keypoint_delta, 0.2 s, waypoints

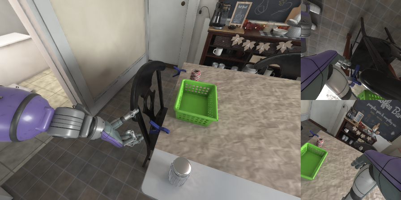R 298 115 179, 0 100 0, 52 0 85, 96, tips 15 -12 123, 21 106 124, 4 106 125, -13 107 122. L -47 391 270, 85 11 52, -7 -95 31, 96, tips 15 12 123, 23 -106 124, 6 -106 125, -10 -40 67. Camera 434, 0 70 72, 100 0 0

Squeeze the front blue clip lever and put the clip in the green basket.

R500500500 L502504501501497498502498500t500500500i499500500m500500500r500500500
